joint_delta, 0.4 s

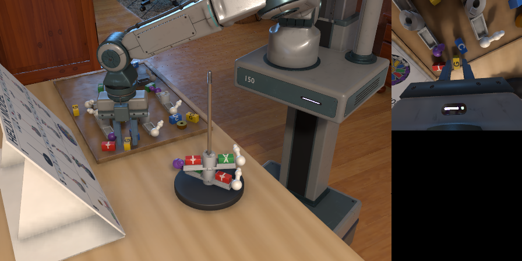R joints -27 68 -66 96 68 65 76, 591 -124 31, 0 0 -100, -70 71 0, 26. Torso joints 489. Camera 1116 574 598, -63 -57 -54, -67 75 -1

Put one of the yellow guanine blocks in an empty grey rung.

R501501501499500499500474
